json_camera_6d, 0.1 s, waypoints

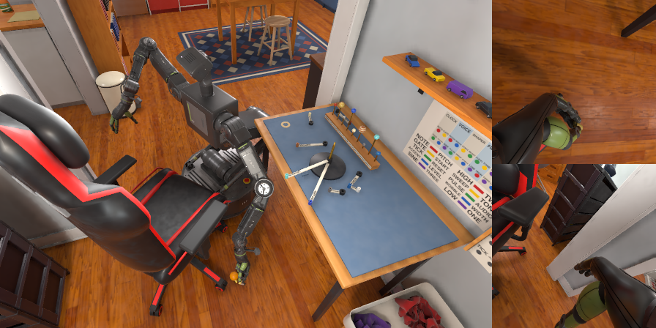R -656 -205 1456, 0 67 74, -74 50 -45, 96, tips 15 -12 123, 21 106 124, 4 106 125, -13 107 122, -28 104 102. L -27 593 1366, -28 94 -19, -44 -30 -85, 2, tips 15 -41 123, 23 -58 125, 5 -57 124, -10 -43 56, -22 -42 51. Base. Camera 1604, -1 -67 -74
{"right": {"position": [-0.656, -0.205, 1.456], "rotation": [0.670, 0.546, -0.503, -0.742, 0.497, -0.450], "gripper": 0.096, "thumb": [0.015, -0.012, 0.123], "index": [0.021, 0.106, 0.124], "middle": [0.004, 0.106, 0.125], "ring": [-0.013, 0.107, 0.122], "little": [-0.028, 0.104, 0.102]}, "left": {"position": [-0.027, 0.593, 1.366], "rotation": [0.853, 0.152, -0.499, -0.441, -0.299, -0.846], "gripper": 0.002, "thumb": [0.015, -0.041, 0.123], "index": [0.023, -0.058, 0.125], "middle": [0.005, -0.057, 0.124], "ring": [-0.010, -0.043, 0.056], "little": [-0.022, -0.042, 0.051]}, "base": [0.000, 0.000, 0.000]}

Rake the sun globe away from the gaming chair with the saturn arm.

{"right": {"position": [-0.656, -0.205, 1.456], "rotation": [0.670, 0.546, -0.503, -0.742, 0.500, -0.447], "gripper": 0.096, "thumb": [0.015, -0.012, 0.123], "index": [0.021, 0.106, 0.124], "middle": [0.004, 0.106, 0.125], "ring": [-0.013, 0.107, 0.122], "little": [-0.028, 0.104, 0.102]}, "left": {"position": [-0.025, 0.593, 1.365], "rotation": [0.840, 0.147, -0.522, -0.465, -0.299, -0.833], "gripper": 0.000, "thumb": [0.018, -0.062, 0.112], "index": [0.021, -0.046, 0.120], "middle": [0.005, -0.047, 0.119], "ring": [-0.010, -0.043, 0.056], "little": [-0.021, -0.041, 0.052]}, "base": [0.000, 0.000, 0.000]}
